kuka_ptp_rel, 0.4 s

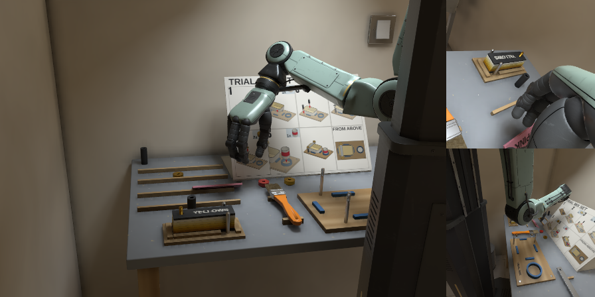R joints -48 2 103 39 -103 -82, 232 357 107, -2 1 -100, -76 65 2, 41, tips 19 26 148, 31 86 150, 8 86 150, -13 49 80. Torso joints 824. Base. Camera -764 297 472, 93 12 -33, 13 -99 1

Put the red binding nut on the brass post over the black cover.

PTP_REL {A1 7.73, A2 -0.60, A3 0.71, A4 -0.75, A5 2.06, A6 2.79}
GRIP(41.3)
